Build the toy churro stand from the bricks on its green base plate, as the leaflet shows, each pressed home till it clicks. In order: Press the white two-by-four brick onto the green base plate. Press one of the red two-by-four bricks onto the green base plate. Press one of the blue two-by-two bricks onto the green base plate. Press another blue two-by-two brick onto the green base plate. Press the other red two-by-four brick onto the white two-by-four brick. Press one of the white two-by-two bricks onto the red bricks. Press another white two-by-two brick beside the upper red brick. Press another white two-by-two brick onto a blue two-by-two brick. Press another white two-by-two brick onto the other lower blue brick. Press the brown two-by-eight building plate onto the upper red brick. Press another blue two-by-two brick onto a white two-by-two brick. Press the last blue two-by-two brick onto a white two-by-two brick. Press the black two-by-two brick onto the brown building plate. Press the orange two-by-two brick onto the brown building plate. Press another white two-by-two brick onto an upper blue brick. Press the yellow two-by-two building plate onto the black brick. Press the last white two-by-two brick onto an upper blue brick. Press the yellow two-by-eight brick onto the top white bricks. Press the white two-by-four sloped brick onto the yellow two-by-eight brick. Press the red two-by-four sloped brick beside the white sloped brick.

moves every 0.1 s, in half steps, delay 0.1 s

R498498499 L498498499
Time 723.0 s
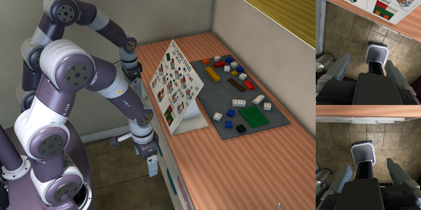C541 R478692393500600500545500411094e449576369 L462686487499600500546500411094e420581459

B500501497
B500504491
B501507482
B501511472
B502515462
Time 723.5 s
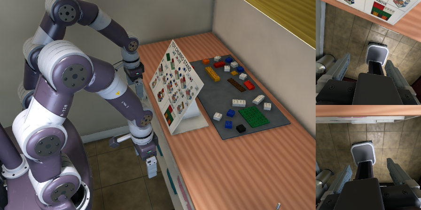C541 R478692392500600500542500409094e448576369 L465686487499600500542500409094e421581460

B502518453
B502521445
B503524438
B504526432
B504528426
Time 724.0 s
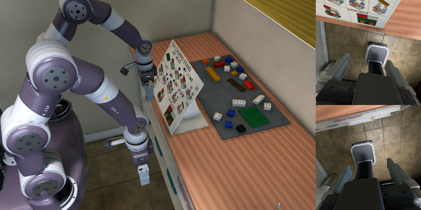C541 R474692386500600500524500403094e441576369 L479686481499600500524500403094e431581463

B504530422
B504532418
B505532416
B505532416
B505532416
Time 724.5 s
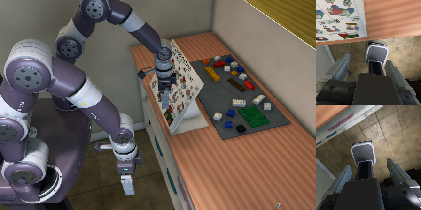C541 R466692378500600500495500400094e430576371 L498686468499600500495500400094e447581464

B504532417
B504531419
B504530422
B504528428
B504526433
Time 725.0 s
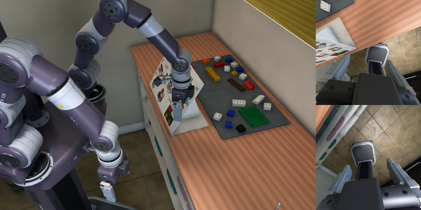C541 R456692373500600500466500406094e420576376 L513686449499600501467500406094e463581460

B503523440
B502520447
B502517455
B502514463
B501511472
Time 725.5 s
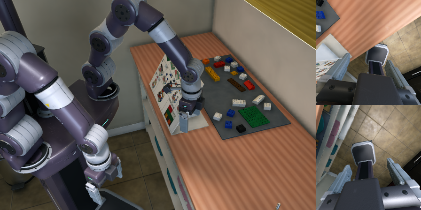C541 R449692371500600500448500414094e414576382 L520686435499600501449500414094e473581455

B500507483
B500503492
B497504493
B492511486
B486520474
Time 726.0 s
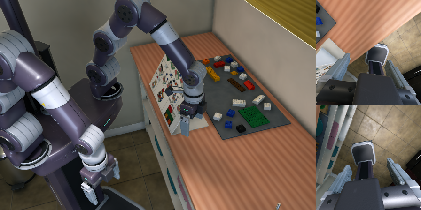C541 R447692371500600500444500417094e412576384 L521686431499600501444501417094e476581454

B480528462
B474537451
B470544442
B467549435
B464554429
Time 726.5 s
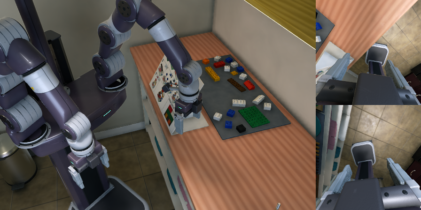C541 R434691386500600500431500428094e403576403 L517686433500600501431500427094e477581462

B462557425
B461559423
B462559423
B462558424
B465554429
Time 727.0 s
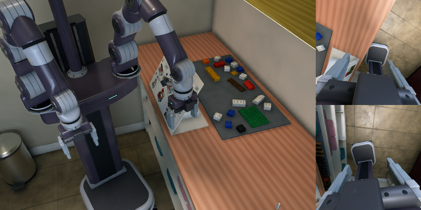C541 R420691415500600500414500449094e395576438 L513686437500600501414500449094e482581475

B466550434
B470544442
B474537450
B480529461
B486521472
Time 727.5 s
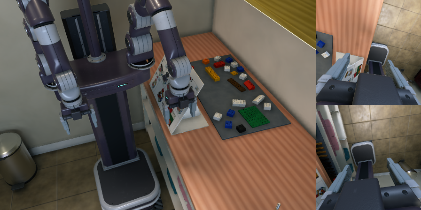C541 R415691439500600500405500469094e395576469 L511686441500600501405500468094e488581485

B491512483
hold
hold
hold
hold
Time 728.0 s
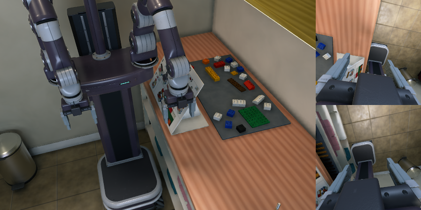C541 R414692443500600500404500473094e396576476 L510686441500600501404500472094e490581488

hold
hold
hold
hold
hold
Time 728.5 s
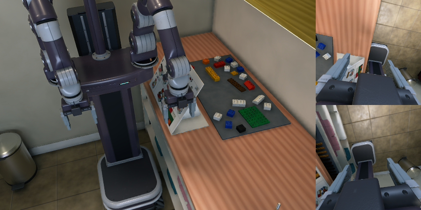C541 R415692443500600500404500473094e396576476 L510686441500600501404500472094e490581488

E504501
E522503
E551507
E585512
E616517
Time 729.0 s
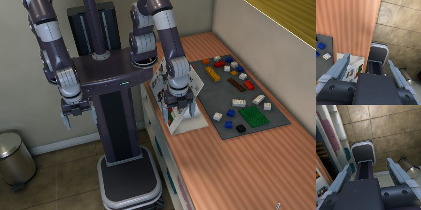C541 R415692443500600500404500473094e397576476 L510686441500600501404500472094e490581488

E639521
E653523
E655523
E644521
E623518
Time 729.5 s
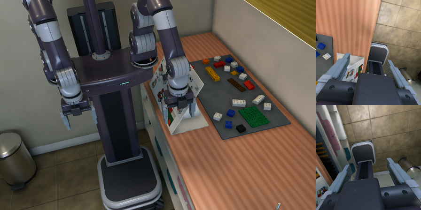C541 R415692443500600500404500473094e397576476 L510686441500600501404500472094e490581488

E592514
E556509
hold
hold
hold
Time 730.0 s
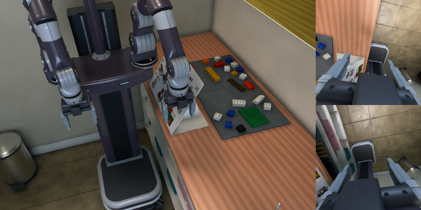C541 R415692443500600500404500473094e397576476 L510686441500600501404500472094e490581488

hold
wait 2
L512500511500498500460
L529502521500494500460
L554504538500488500461
L572504553500482500500
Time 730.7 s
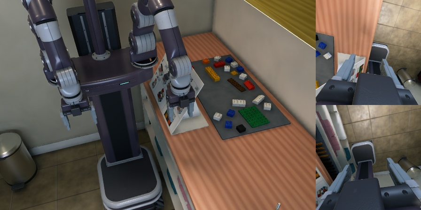C541 R415692443500600500404500473094e397576476 L513687443500600501404500471054e492581488

L587506563500478500500
L593508564500478498500
L595508564500480498500
L593508564500480498500
L593508564500478498500
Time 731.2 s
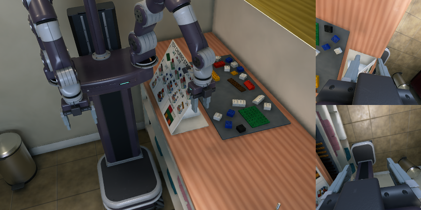C541 R415692443500600500404500473094e396576476 L535689458499600500411499454043e502582495

L593508566502478498500
L593510568502476498500
L591514568500476498500
L587522570500474498500
L583530573502472498500
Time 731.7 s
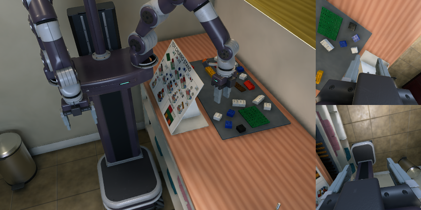C541 R415692443500600500404500473094e397576476 L558692475499600500422499437043e516586501

L577540575502468496500
L569548575500466496500
L559558574500466498500
L551566574502464498500
L543574574502462498500
